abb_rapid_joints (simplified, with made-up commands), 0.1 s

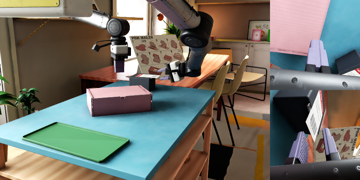R joints 48 41 -76 48 -13 54 148, 616 -310 92, 42 86 -29, 4 31 95, 30. L joints 78 -7 -110 90 78 -72 40, 366 -152 152, 0 0 -100, 88 47 0, 0. Torso joints 422. Base. Camera -698 -441 341, 95 20 -25, 20 -98 0
T_ROB_R: MoveAbsJ [47.7,41.4,-75.5,47.9,-13.2,53.8,147.7], v10, fine, tool0;
T_ROB_R: g_MoveTo 30.2;
T_ROB_L: MoveAbsJ [78.2,-7.5,-109.6,90.1,77.8,-72.2,39.6], v10, fine, tool0;
T_ROB_L: g_MoveTo 0.0;
Set_torso [422.3];
Set_base [0.0,0.0,0.0];

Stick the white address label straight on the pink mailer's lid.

T_ROB_R: MoveAbsJ [48.2,38.9,-75.7,45.7,-13.4,53.5,147.6], v150, fine, tool0;
T_ROB_L: g_MoveTo 0.5;
